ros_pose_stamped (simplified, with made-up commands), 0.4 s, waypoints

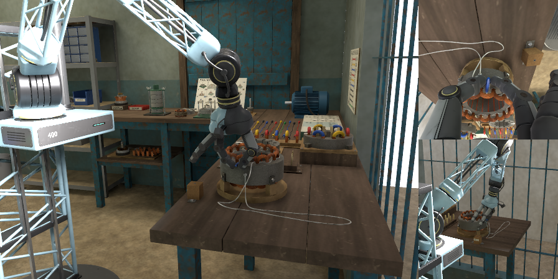R 734 103 124, 1 26 -97, -100 4 0, 8, tips 0 -17 176, 30 124 157, 0 15 178, -30 125 157. Base. Camera 1075 -780 406, -42 88 -22, 90 43 -3
pose: {position: {x: 0.7344, y: 0.1029, z: 0.1235}, orientation: {x: -0.687, y: 0.715, z: 0.091, w: 0.094}}
gripper: {position: 0.0083}
thumb: {thumb_x: 0.0000, thumb_y: -0.0169, thumb_z: 0.1756}
index: {index_x: 0.0303, index_y: 0.1245, index_z: 0.1569}
middle: {middle_x: 0.0000, middle_y: 0.0147, middle_z: 0.1779}
ring: {ring_x: -0.0303, ring_y: 0.1249, ring_z: 0.1566}
base: {forward: 0.0000, left: 0.0000, turn_left: 0.000}

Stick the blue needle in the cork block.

pose: {position: {x: 0.7341, y: 0.0853, z: 0.1268}, orientation: {x: -0.683, y: 0.719, z: 0.090, w: 0.093}}
gripper: {position: 0.0000}
thumb: {thumb_x: 0.0000, thumb_y: -0.0114, thumb_z: 0.1734}
index: {index_x: 0.0303, index_y: 0.1205, index_z: 0.1604}
middle: {middle_x: 0.0000, middle_y: 0.0056, middle_z: 0.1744}
ring: {ring_x: -0.0303, ring_y: 0.1204, ring_z: 0.1606}
base: {forward: 0.0001, left: 0.0000, turn_left: -0.001}
